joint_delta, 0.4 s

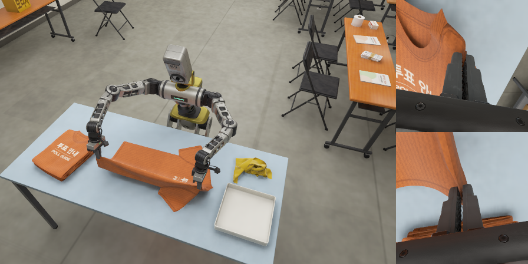R joints 111 33 -122 53 -67 75 -76, 619 -316 172, 19 0 -98, 98 0 19, 5. L joints 98 36 -91 54 90 -86 -72, 617 315 173, 19 0 -98, 98 0 19, 3. Torso joints 352. Base. Camera 1376 559 1430, -66 -22 -72, -33 94 1

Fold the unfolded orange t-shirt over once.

R574528516553462477531502 L553529532555466513526497 B500500500
